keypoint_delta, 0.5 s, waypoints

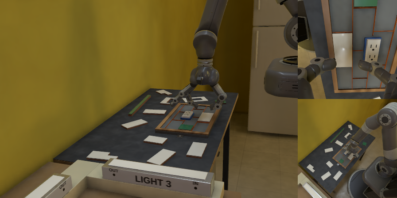R 205 409 1200, -1 100 1, -91 -2 42, 45, tips 0 -35 158, 30 124 157, 0 33 160, -30 124 157. Base. Camera 462, -1 29 96, 100 5 0

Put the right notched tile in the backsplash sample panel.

R460494618476499467525500533t500500500i500500500m500499500r500500500
